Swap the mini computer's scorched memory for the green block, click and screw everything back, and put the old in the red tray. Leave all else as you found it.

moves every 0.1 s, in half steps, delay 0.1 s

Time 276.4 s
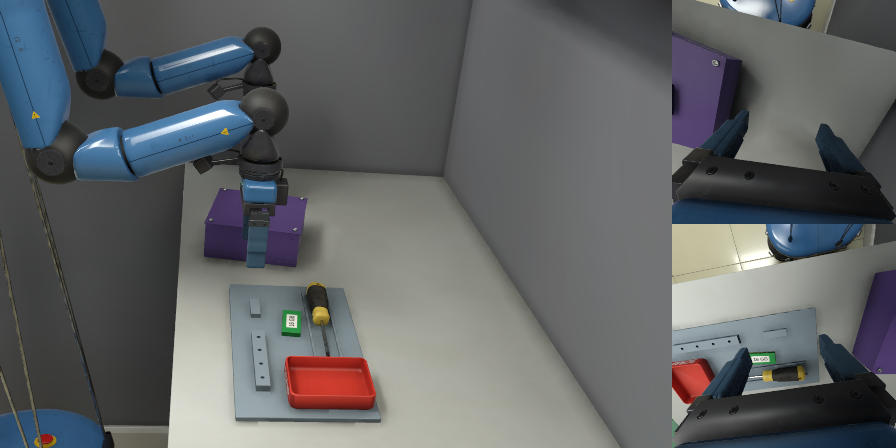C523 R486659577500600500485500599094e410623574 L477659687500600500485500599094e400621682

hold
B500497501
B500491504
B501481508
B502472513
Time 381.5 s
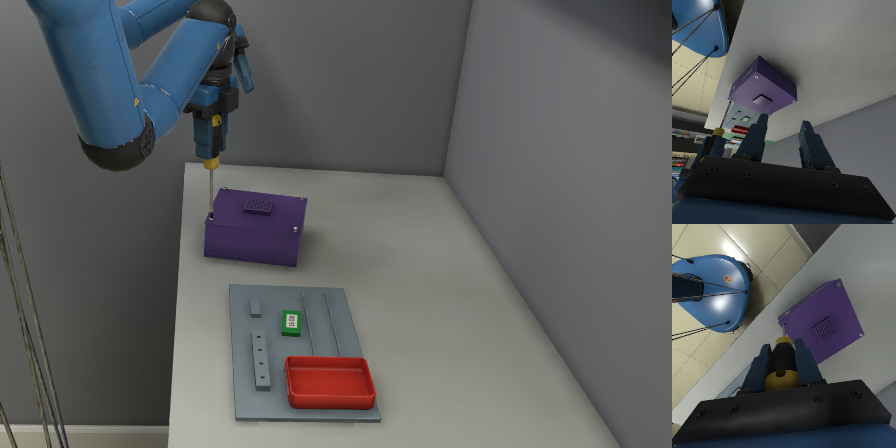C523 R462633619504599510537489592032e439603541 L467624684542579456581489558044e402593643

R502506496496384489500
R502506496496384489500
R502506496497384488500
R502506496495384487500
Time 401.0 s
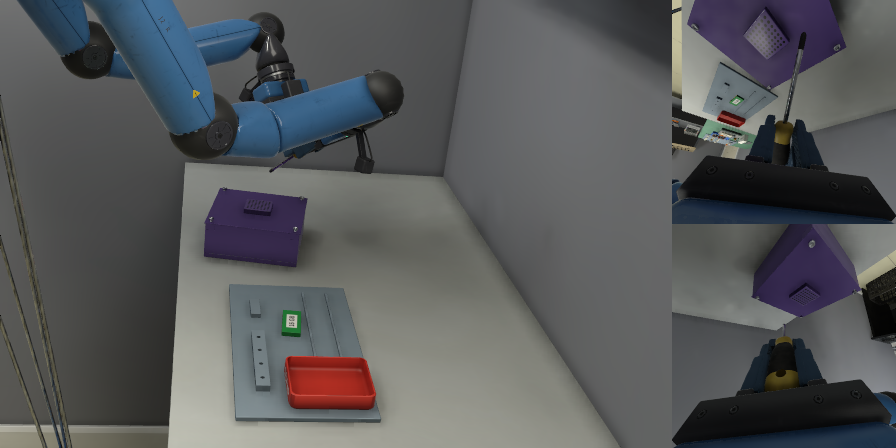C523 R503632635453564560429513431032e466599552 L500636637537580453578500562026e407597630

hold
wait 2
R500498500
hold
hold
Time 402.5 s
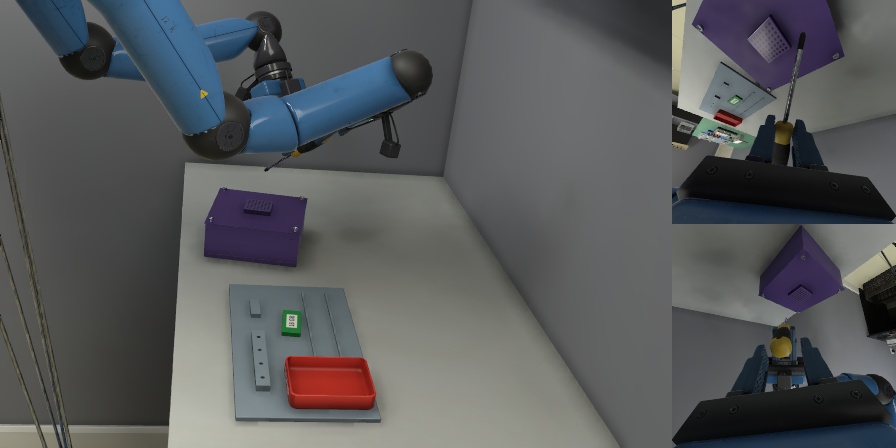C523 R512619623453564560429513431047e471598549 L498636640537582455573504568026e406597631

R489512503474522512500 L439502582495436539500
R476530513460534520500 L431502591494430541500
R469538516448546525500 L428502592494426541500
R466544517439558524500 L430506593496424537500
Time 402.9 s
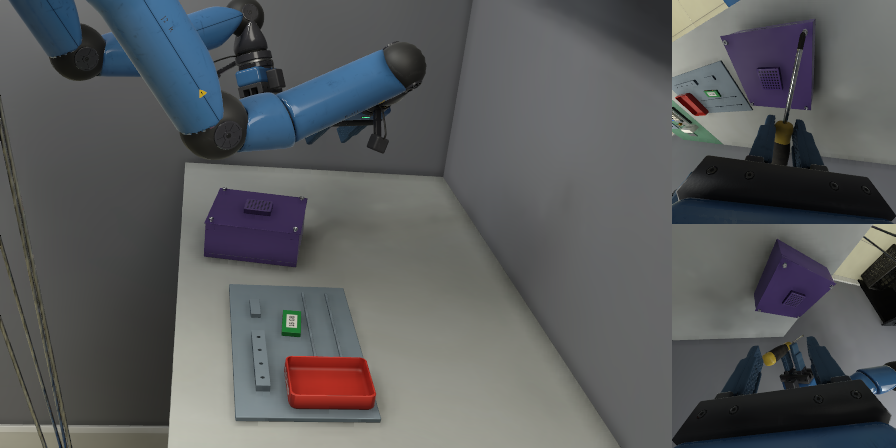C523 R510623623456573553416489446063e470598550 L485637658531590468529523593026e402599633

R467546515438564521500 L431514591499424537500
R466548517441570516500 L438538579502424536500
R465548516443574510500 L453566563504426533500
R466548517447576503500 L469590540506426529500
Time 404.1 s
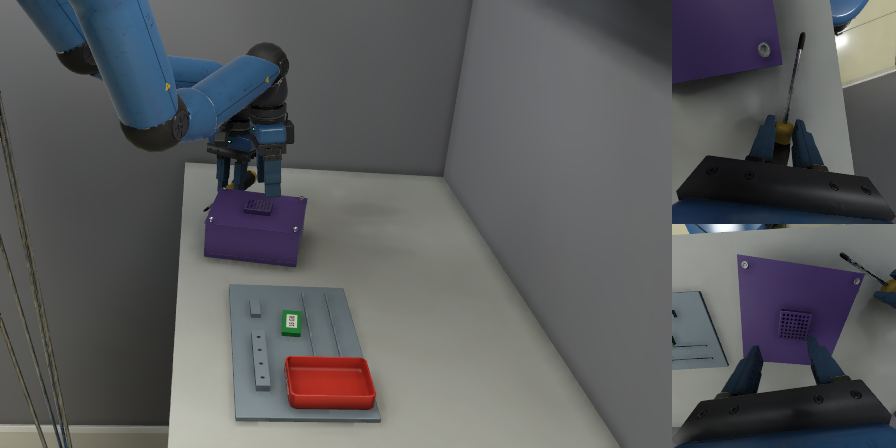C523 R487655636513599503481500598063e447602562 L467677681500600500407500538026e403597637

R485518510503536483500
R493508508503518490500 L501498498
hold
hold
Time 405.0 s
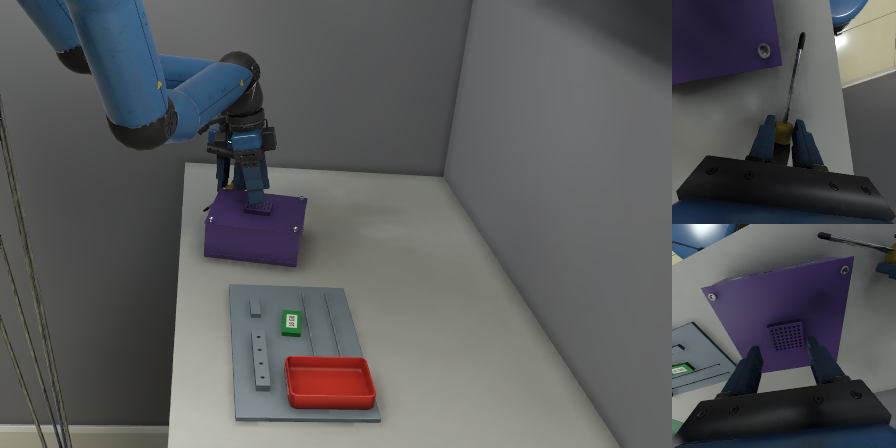C523 R484659638524597500504499600063e443602563 L467677681500600500407500538026e403597637

R497534510 L500518512
R498534508 L498520511
R498524503 L499518506
R500512500 L500516500
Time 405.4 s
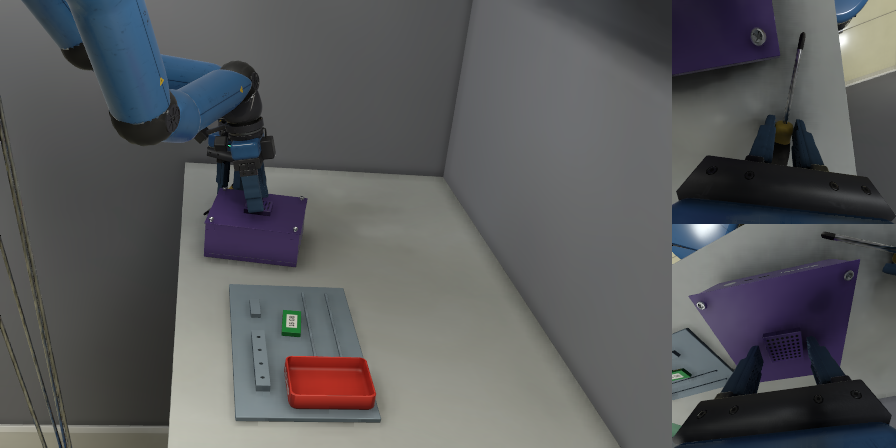C523 R484664639524597498505501600063e444601565 L467680683500600500407500538026e405595639

L501512498
R499502497 L501508498
hold
hold
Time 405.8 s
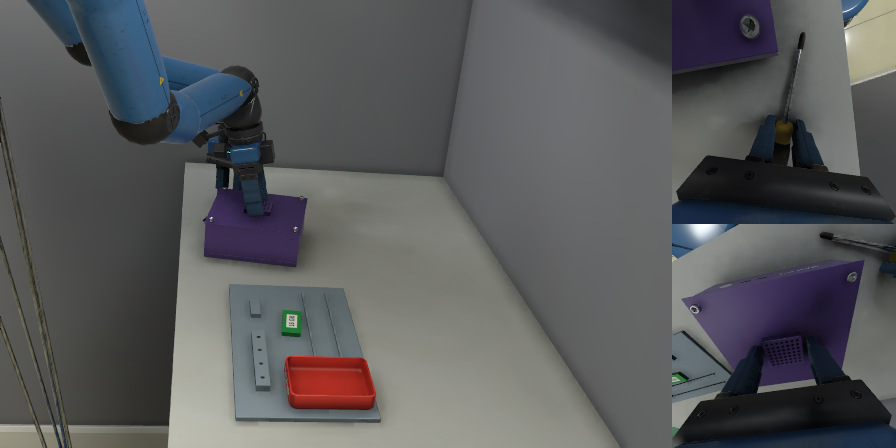C523 R484666640524597499505500600063e444601565 L467683683500600500407500538026e407594640

R500502500500500500460 L500502500500500500511
R500502500500500500460
R500502500500500500460
R500502500500500500460
R500502500500500500490
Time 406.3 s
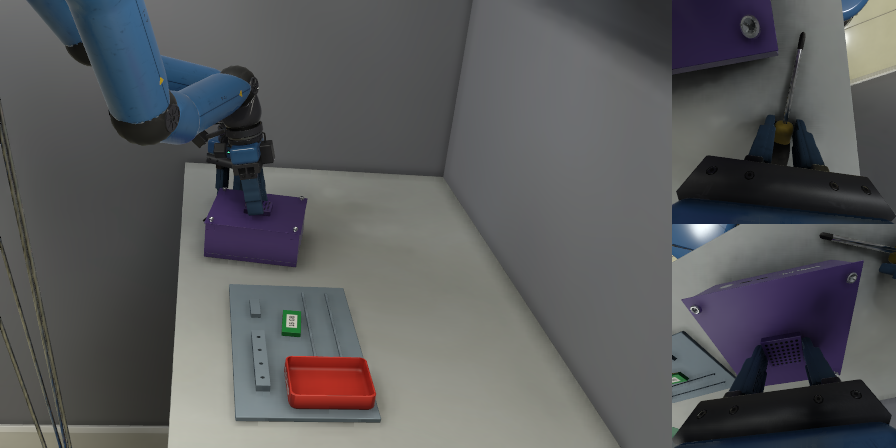C523 R484666640524597499505500600050e444601565 L467683683500600501407500538035e406594640

R500502500500500500490
R500502500500500500490 L500498500
hold
hold
hold
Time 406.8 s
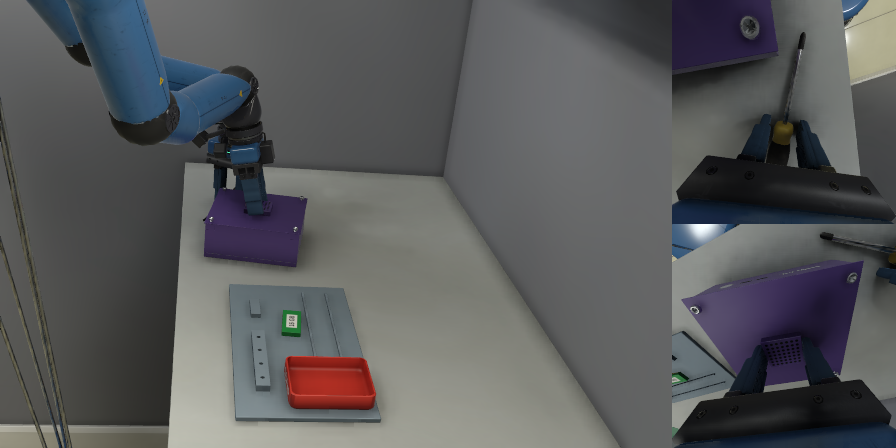C523 R484666640524597499505500600050e443601565 L467683683500600501407500538037e406594640

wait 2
R500500500
R500498500
R500494500
R500490500
R500486500
R500486500
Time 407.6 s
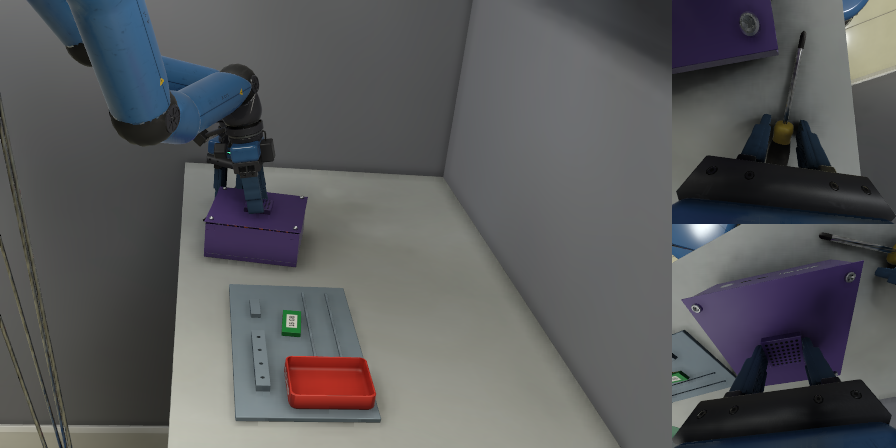C523 R484665640524597499505500600050e443601565 L467683683500600500407500538037e406594640

R500482500
R500480500
R498486499
hold
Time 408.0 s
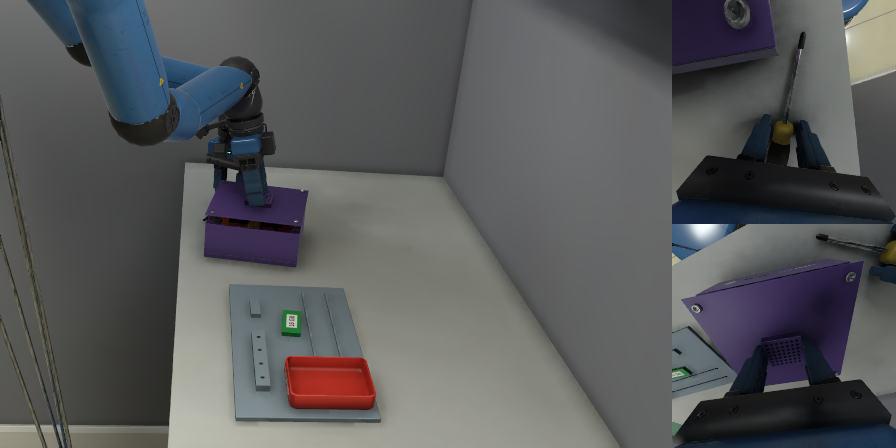C523 R484661640524597499505500600050e443601565 L467683683500600500407500538037e406594640

hold
hold
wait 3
R505498484 L500486496487486494507
R509498466499500502500 L502468492472470488500
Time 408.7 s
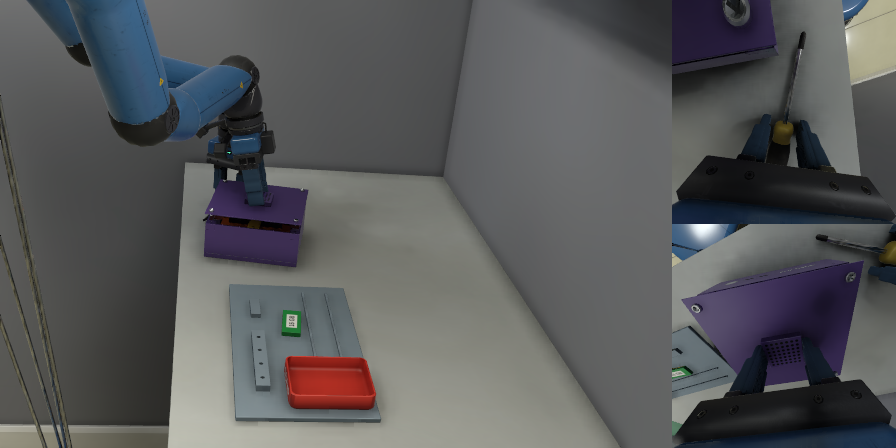C523 R484661639524597499505500600050e443601565 L467683683500600499407500537037e406594640

R513500452 L505450484458454481500
R517498445499498502500 L506436475443442478500
R516498442499498502500 L507432462434436474500
R515498441499498502500 L506436448428434476500
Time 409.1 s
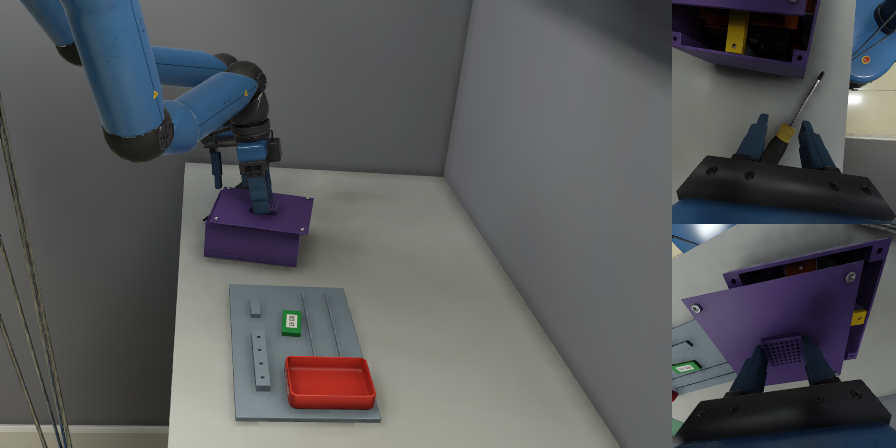C523 R488661629522597499504500600050e443605557 L468671679521592468402521496044e401595644

R515498441499498502500 L504450432426436476500
R516498442 L504466423424438475500
R517498440499500502500 L503480422424442475500
R517500440499498502500 L503486429428450476500
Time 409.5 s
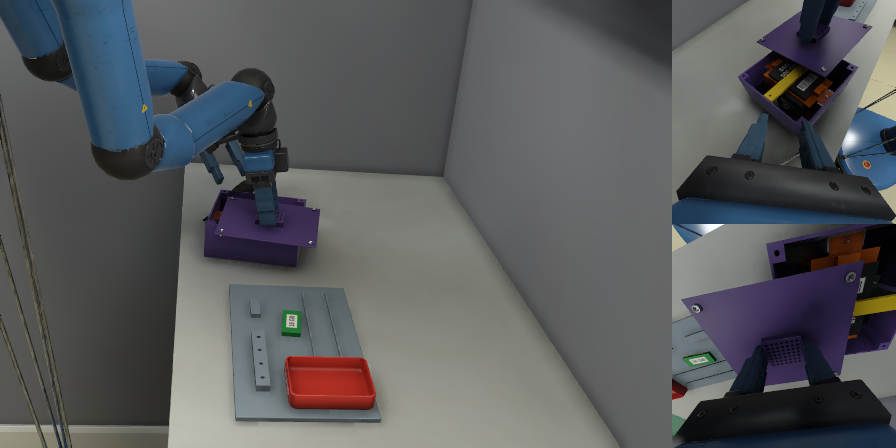C523 R491661616521598499503501600050e441608547 L469661664558559444422519440044e388602640

R518500443499498502500 L500496449442462479500
R517498445 L500504469460476485500
R517498445500498500500 L500512484479488492500
R518500443502498501500 L500520496
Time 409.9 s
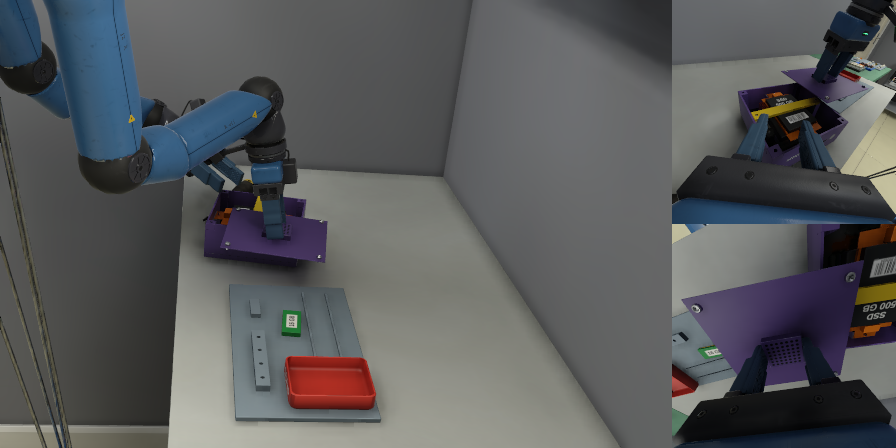C523 R495661603520598499502501600050e439610539 L469661655578528444441501419044e380607632

R518500443 L500522500
R516498442 L500520500
R516498442499498502500
R518500443
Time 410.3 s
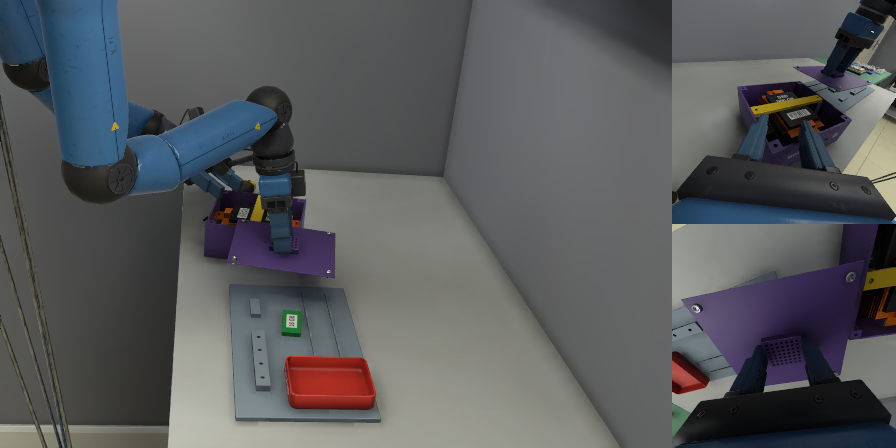C523 R499661590519598500501500600050e435611532 L470664654578526444442501419044e382606634

R520500444 L499512497
R519500446500498500500
R519498446
R518498443
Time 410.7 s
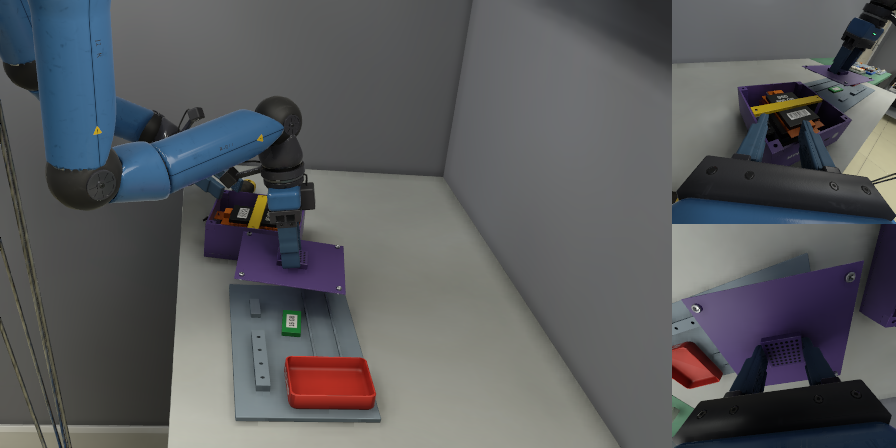C523 R503661578518598501499500600050e432612527 L470664654579526444442501419044e382606635

R518498443499500497500
R520500444499498497500
R519500446
R519498446
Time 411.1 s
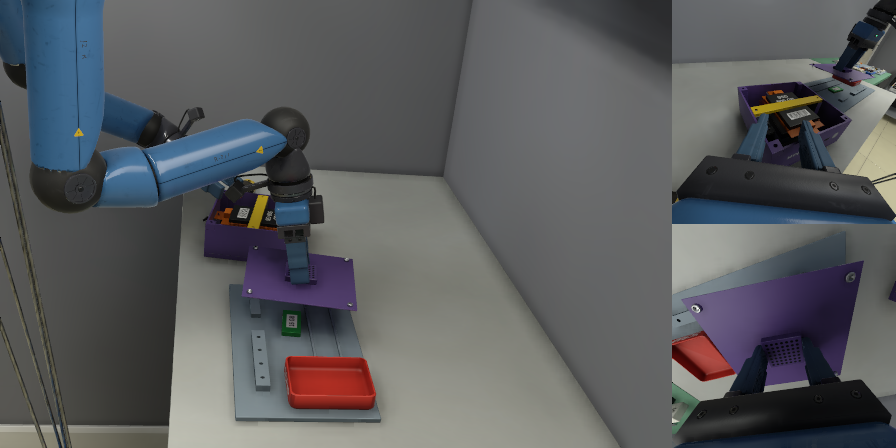C523 R507661565519598501498499600050e428612524 L470664654579526444442501419044e382606635

R520498444500500500500
R520498444501498498500
R517498445
R517500445
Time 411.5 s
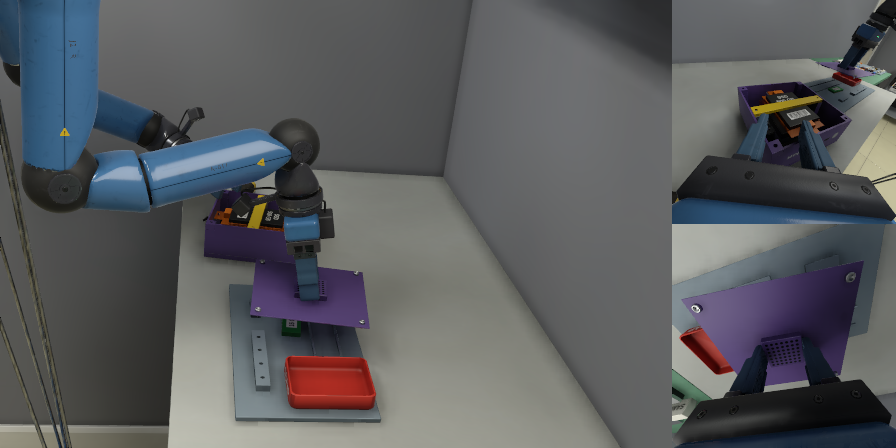C523 R510661552520598502497498600050e425612523 L470664654579526444442501419044e382606635

R520500444498500499500
R520500444499498497500
R520500444499498497500
R520504444
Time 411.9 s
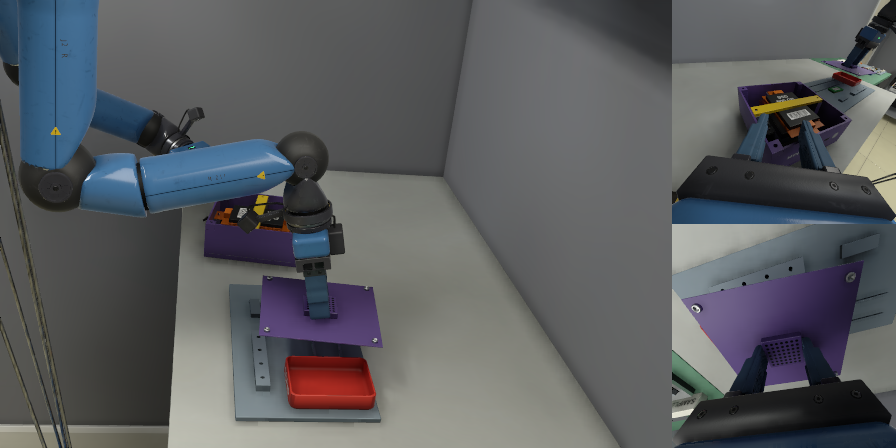C523 R514661539521598503495498600050e424612523 L470664654579526444442501419044e382606635

R518512448498500496500
R516520451
R513530459
R510538471498498499500
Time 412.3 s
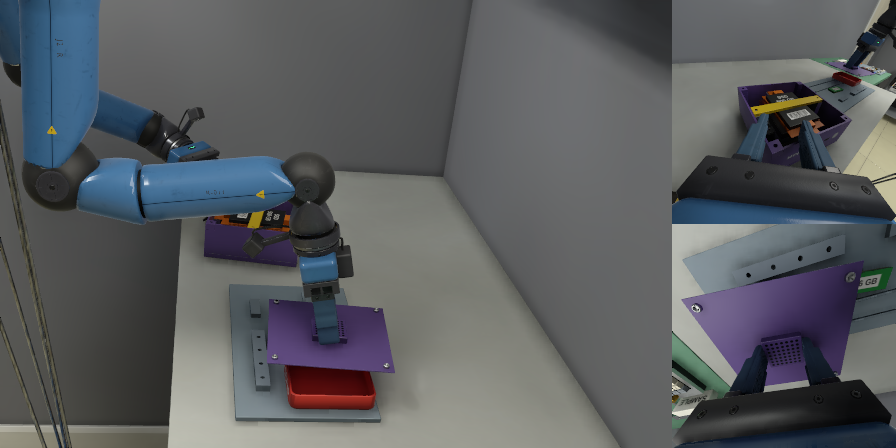C523 R518665528523597502495499600050e425612524 L470664654579526444442501419044e382606635

R508538484
R504532493499500497500
R503526499
R501520503
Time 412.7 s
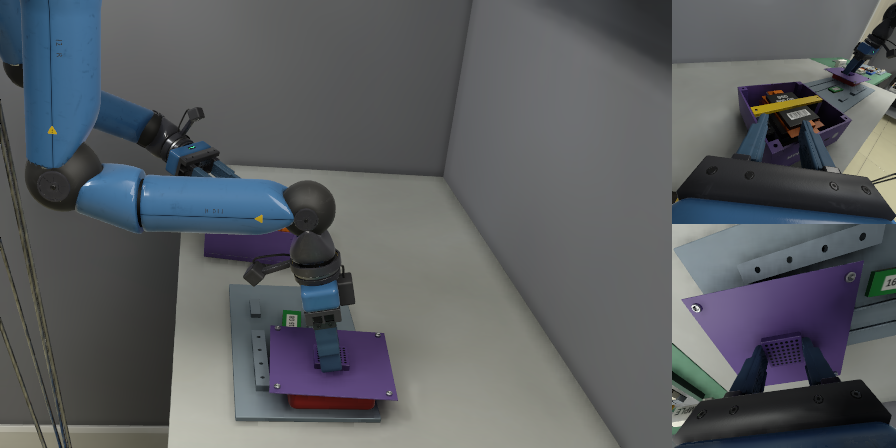C523 R519673524524597502495500600050e426612525 L470664654579526444442501419044e382606635

R501510503
hold
hold
hold
R502498501500500500513
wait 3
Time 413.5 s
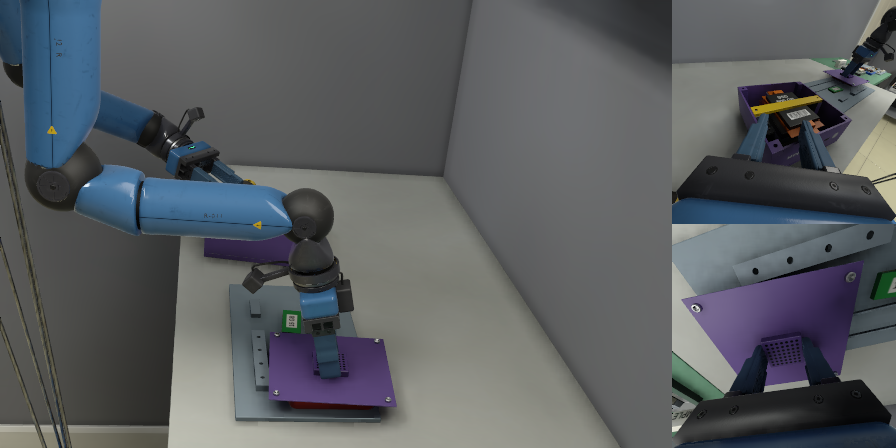C523 R519675524524597502495500600050e426612525 L470664654579526444442501419044e382606635

hold
hold
R499496502499498502500
R498474508499490502500
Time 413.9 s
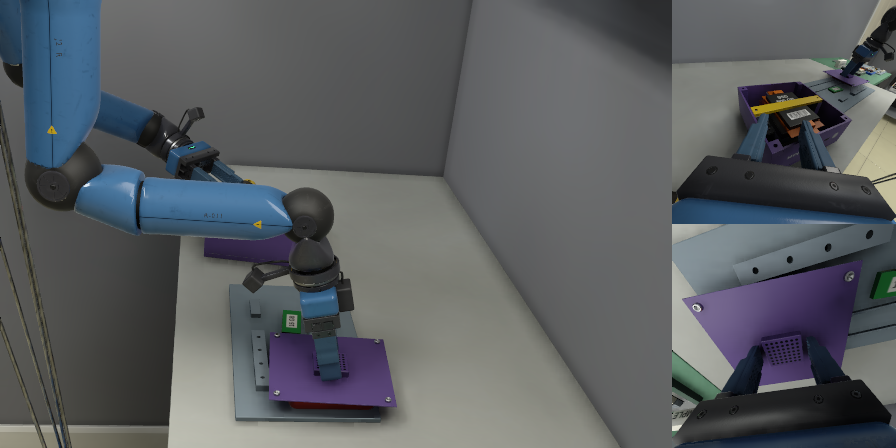C523 R519674524524597502495500600063e426612525 L470664654579526444442501419044e382606635

R495452520498482503500
R485448552497472505500
R478456583497466505500
R471476602497464505500
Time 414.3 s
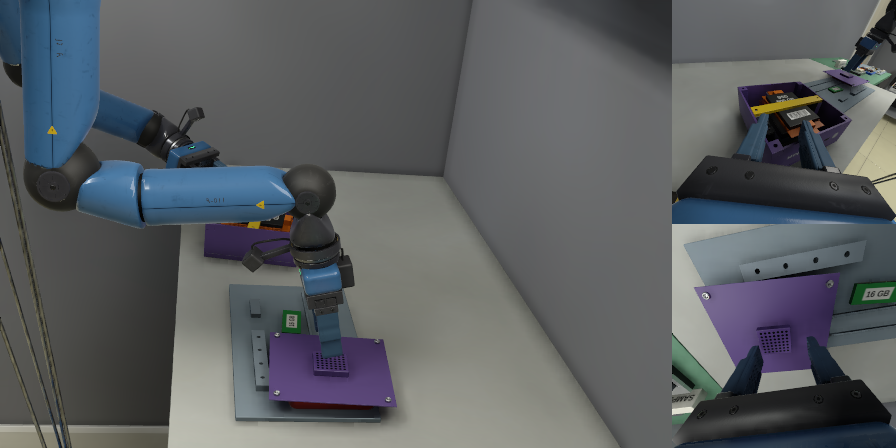C523 R517666530522598503481501598063e425612524 L470664654579526444442501419044e382606635

R469492610499462506470
R467500613498460508500
R469502614496462507500
R469502614497462505500
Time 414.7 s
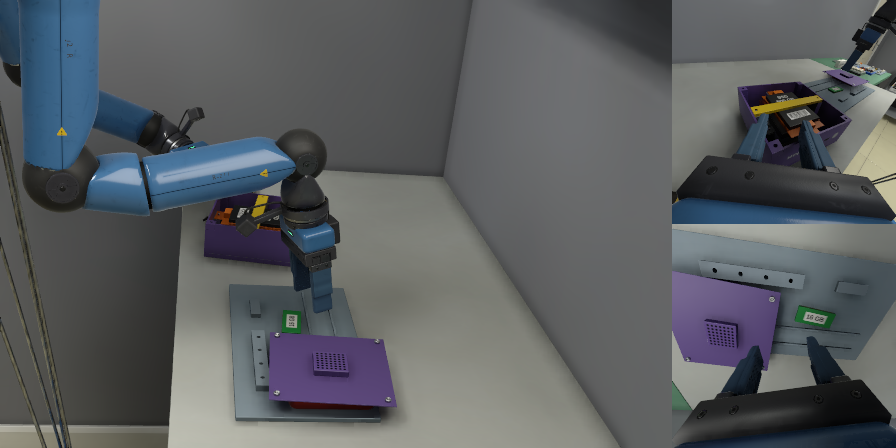C523 R510662553516598506454502589063e426612523 L470664654579526444442501419044e382606635

R467502613499462506500
R467502613498460508500
R467504613496460507500
R467502613497462505500
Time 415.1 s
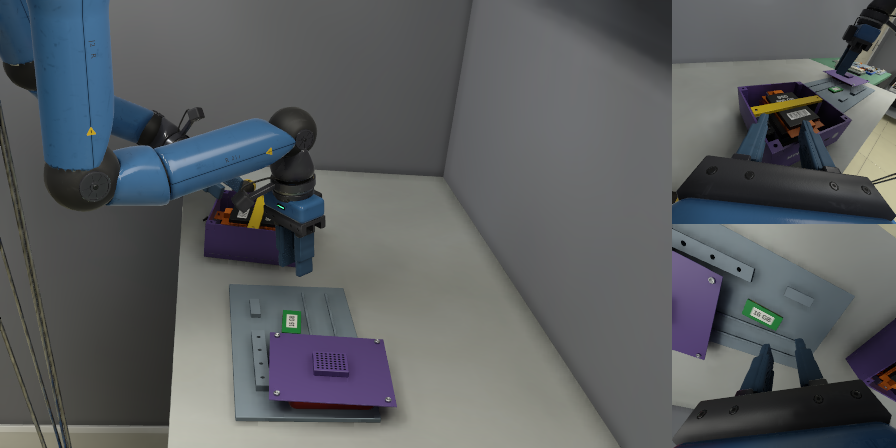C523 R503663577510599507431502572033e433612527 L470664654579526444442501419044e382606635

R469502614497462505500
R469502614495462504500
R467502613495462504500
R468502611497462505500
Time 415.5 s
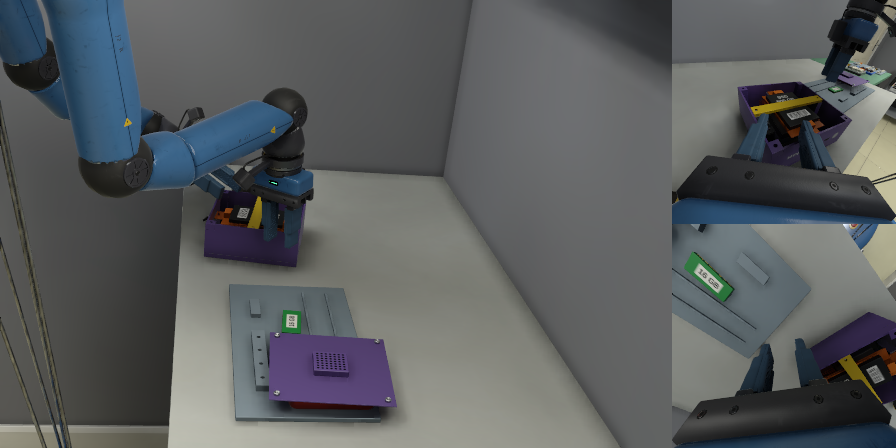C523 R496663602506600505413503549033e441610538 L470664654579526444442501419044e382606635

R468500611497462505500
R469500610495462504500
R469500605495462504500
R476500586496470502500
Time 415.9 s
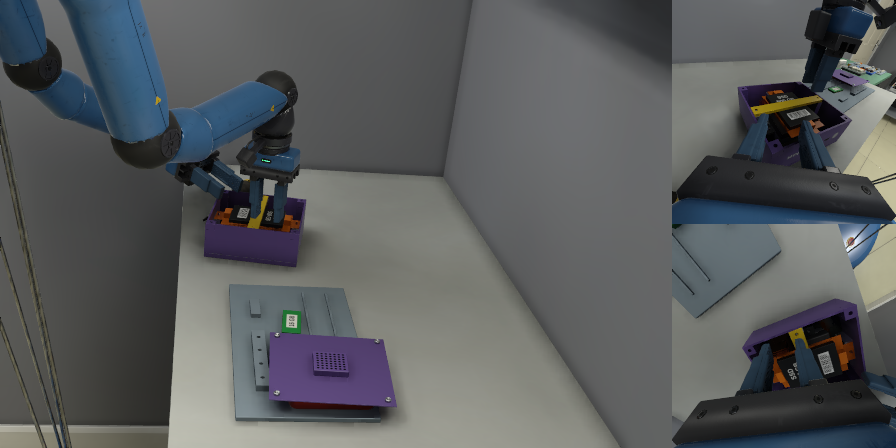C523 R488663626502600502402501522033e447604556 L470664654579526444442501419044e382606635

R484500561497480501500
R493500531499490502500
R498500511
hold
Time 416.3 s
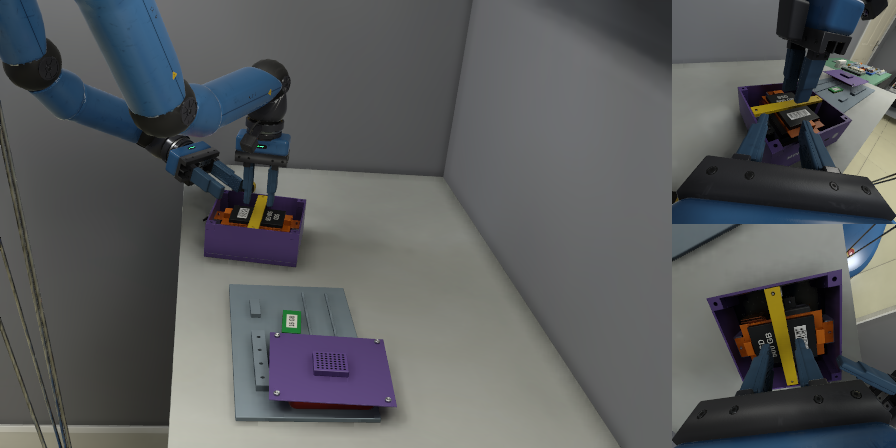C523 R484663640500600499400500505033e450598568 L470664654579526444442501419044e382606634

hold
hold
hold
R503502502
R504502500
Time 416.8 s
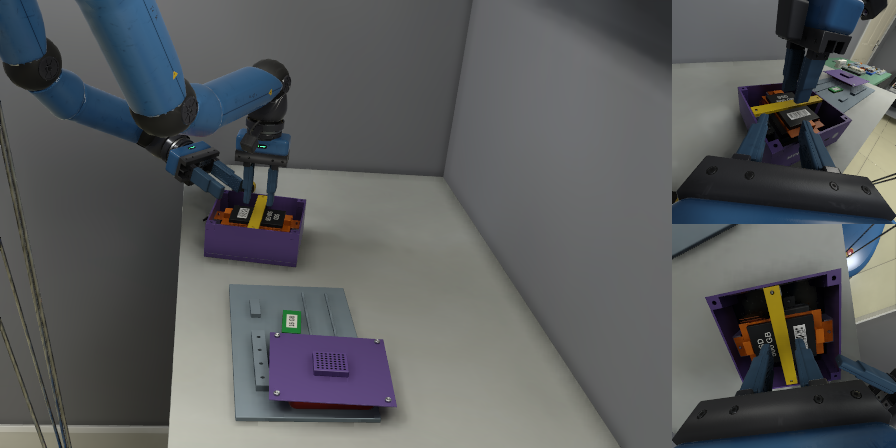C523 R484663640500600500400500505033e450598568 L470664654579526444442501419044e382606635

hold
hold
hold
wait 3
R501514503500498500500
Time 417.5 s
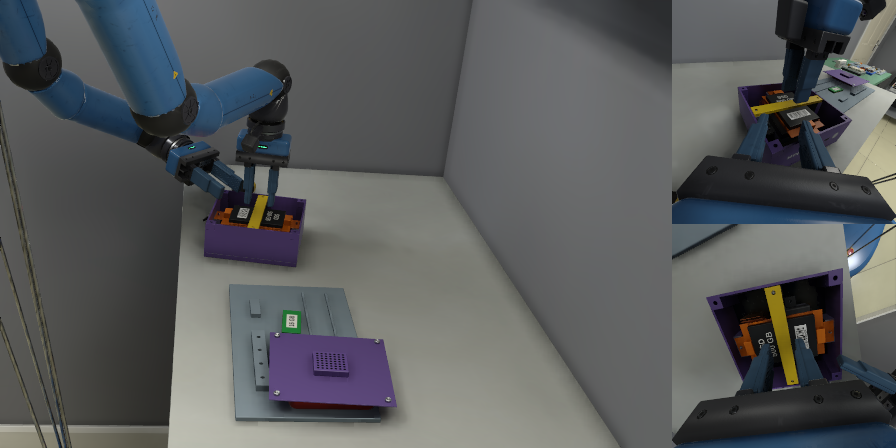C523 R484663640500600500400500505033e450598568 L470664654579526444442501419044e382606635

R501526503501498498500
R501528503
R501522503
R501512503
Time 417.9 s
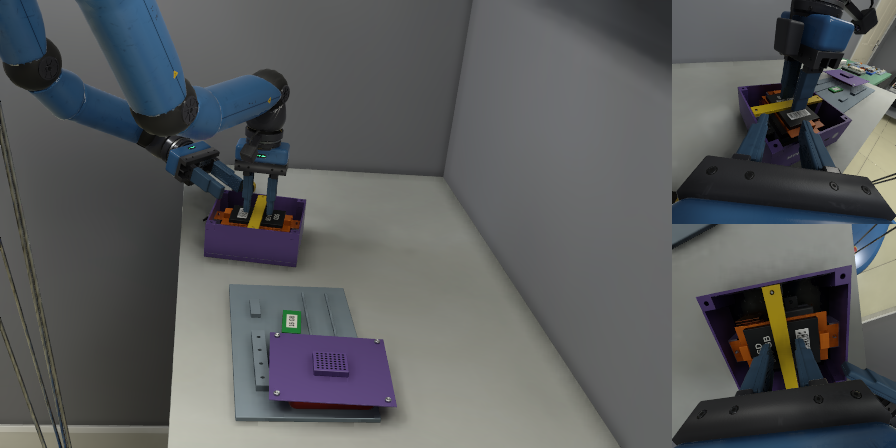C523 R484668640501600500400501504033e450598568 L470664654579526444442501419044e382606635

hold
hold
R502500501500500500468
hold
hold
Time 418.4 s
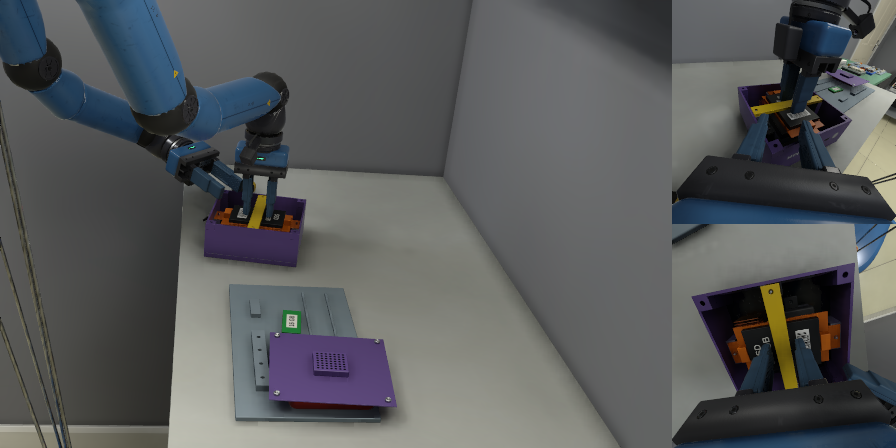C523 R484669640501600500400501504033e450598569 L470664654579526444442501419044e382606635

hold
R500502500
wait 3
R500492500
R500484500
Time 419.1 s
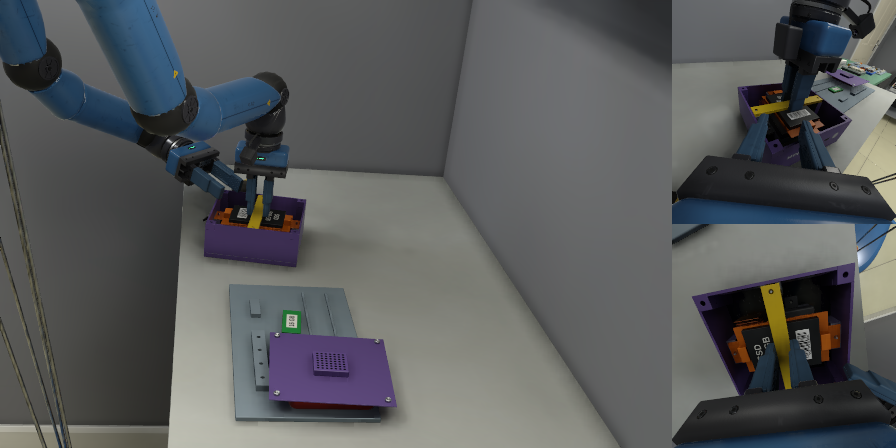C523 R484669640501600500400501504019e450598569 L470664654579526444442501419044e382606635

R502476501
R502482501
R502488501
hold
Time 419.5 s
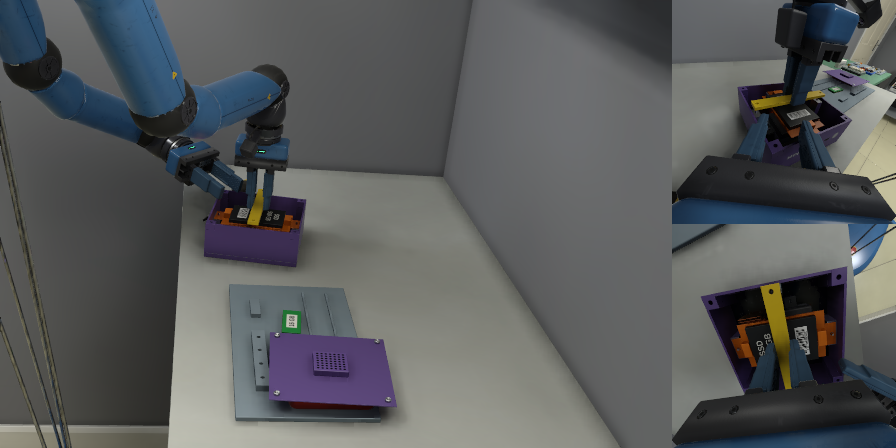C523 R484665640501600500400501504019e450598568 L470664654579526444442501419044e382606635

hold
hold
R500494484
R501486463499504502500
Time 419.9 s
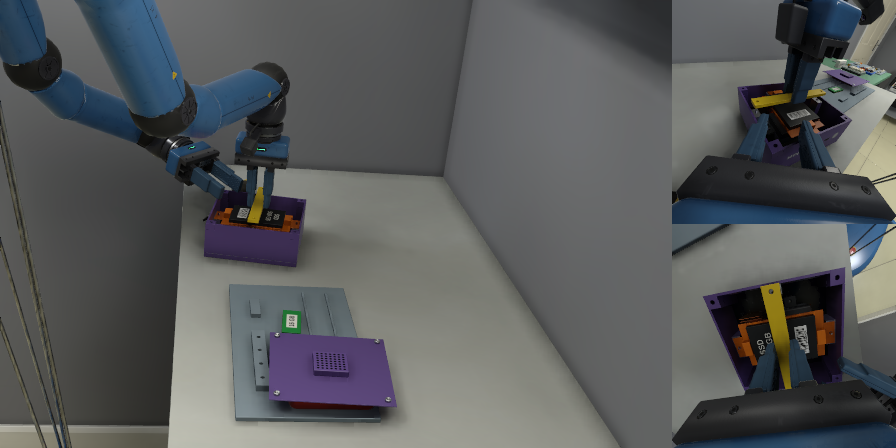C523 R484664639501600500400501504019e450598568 L470664654579526444442501419044e382606635

R499492439499518502500
R499498425500536500500
R498502426500558500500
R499502436499574502500
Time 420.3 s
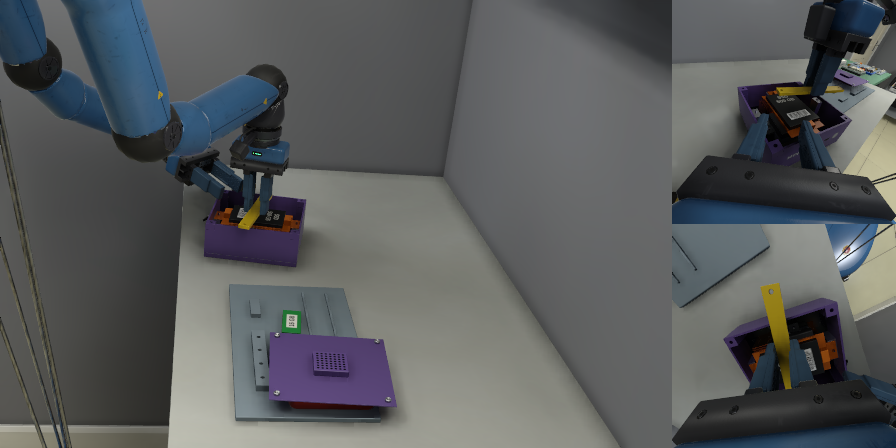C523 R484662625500600501403500524019e446604557 L470664654579526444442501419044e382606635

R500502446499580502500
R499502451499580502500
R498504452499580502500
R499510455497580501500
